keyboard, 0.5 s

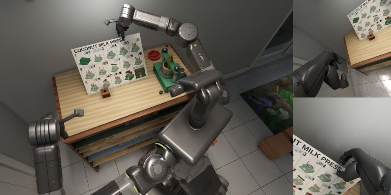R -141 687 902, 0 100 0, -38 0 92, 25, tips 15 28 125, 24 68 125, 7 67 125, -10 42 59, -22 41 53. L -322 657 285, 0 100 0, 59 -1 -81, 21, tips 17 -22 107, 17 -72 108, 6 -43 74, -10 -40 66, -22 -39 60. Base. Camera 977, 1 83 55, 100 -1 0

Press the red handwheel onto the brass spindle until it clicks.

R> r35 z6 index -1 -4 1 middle 0 -3 1 ring 0 0 3 little 0 0 3
